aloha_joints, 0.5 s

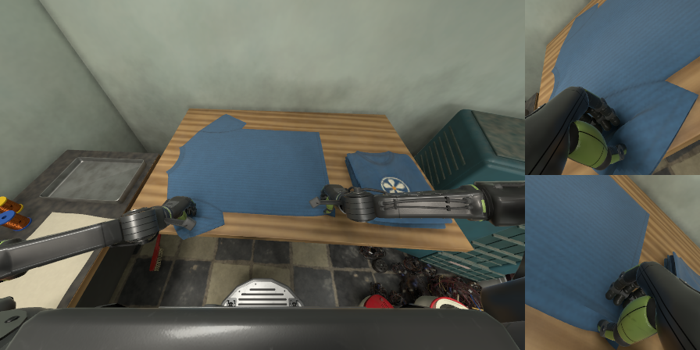R joints 84 58 -124 125 19 -61 101, 410 -231 16, 1 0 -100, 100 -6 1, 29, tips 15 24 125, 21 68 125, 4 68 126, -12 68 122, -27 71 109. L joints 36 73 -74 132 -163 57 -106, 360 255 16, 0 -1 -100, -100 7 -1, 26, tips 15 -26 125, 21 -67 126, 4 -68 125, -12 -68 122, -27 -71 109. Torso joints 432. Base. Head 0 52. Camera 96 0 595, 62 0 -78, 0 -100 0
[0.628, 1.275, -1.295, 2.297, -2.847, 0.997, -1.853, 0.27, 0.015, -0.026, 0.125, 0.021, -0.067, 0.126, 0.004, -0.068, 0.125, -0.012, -0.068, 0.122, -0.027, -0.071, 0.109, 1.466, 1.004, -2.162, 2.175, 0.338, -1.065, 1.755, 0.30, 0.015, 0.024, 0.125, 0.021, 0.068, 0.125, 0.004, 0.068, 0.126, -0.012, 0.068, 0.122, -0.027, 0.071, 0.109, 0.432, 0.000, 0.000, 0.000, 0.001, 0.902]

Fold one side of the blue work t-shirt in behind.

[0.634, 1.259, -1.295, 2.278, -2.833, 0.998, -1.865, 0.06, 0.015, -0.036, 0.125, 0.021, -0.054, 0.125, 0.004, -0.058, 0.125, -0.012, -0.058, 0.122, -0.028, -0.062, 0.109, 1.462, 0.998, -2.159, 2.155, 0.343, -1.053, 1.750, 0.11, 0.015, 0.033, 0.124, 0.021, 0.059, 0.125, 0.004, 0.057, 0.126, -0.012, 0.058, 0.122, -0.028, 0.062, 0.109, 0.432, 0.000, 0.000, 0.000, 0.001, 0.901]
